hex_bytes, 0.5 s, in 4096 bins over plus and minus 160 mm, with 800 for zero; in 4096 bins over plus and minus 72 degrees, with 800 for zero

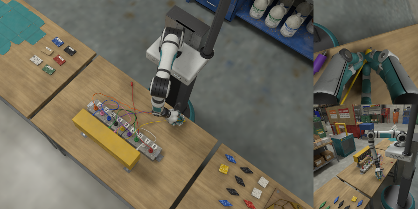R 279 1946 796, 69 72 3, -19 22 -96, 12, tips 0 -13 145, 12 -4 145, 8 11 145, -7 13 145, -12 -6 145. Base. Camera 1965, 5 90 42, 100 -6 0

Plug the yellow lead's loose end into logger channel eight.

8097FF7FA800800800FFF8008137F27E68087F07EE7E77EF8117E37F181D8097EC800800800
